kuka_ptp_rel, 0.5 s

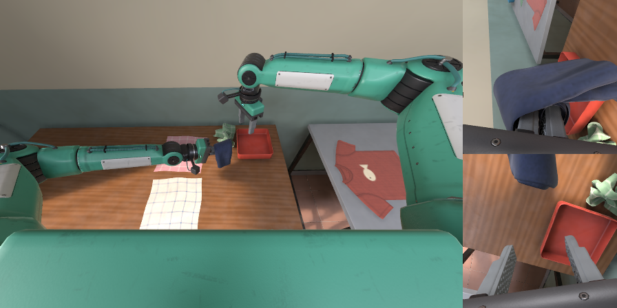R joints 95 26 -96 99 94 -85 -47, 572 -57 1109, 0 0 -100, 87 49 0, 58. L joints 67 49 -101 113 74 0 74, 528 33 1006, 32 -89 -32, -4 33 -94, 4. Torso joints 758. Base. Head 0 54. Camera 129 2 1538, 58 0 -81, 0 -100 0

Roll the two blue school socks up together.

R: PTP_REL {A1 0.03, A2 -0.05, A3 0.01, A4 0.01, A5 0.01, A6 -0.03, A7 0.06}
L: PTP_REL {A1 1.06, A2 -0.04, A3 -1.41, A4 -0.09, A5 0.21, A6 1.13, A7 0.21}
L: GRIP(0.2)
